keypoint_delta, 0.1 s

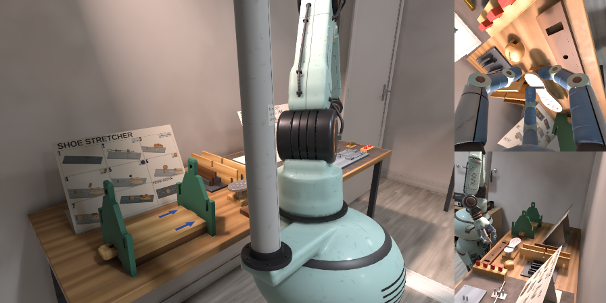R 255 363 1064, -34 87 36, -38 22 -90, 29, tips 0 -22 146, 19 11 147, -19 11 147. Base. Camera 510, 0 30 95, 100 1 0

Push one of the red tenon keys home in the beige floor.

R553530525504499502486487521t500500500i500500500m500500499 B500500500
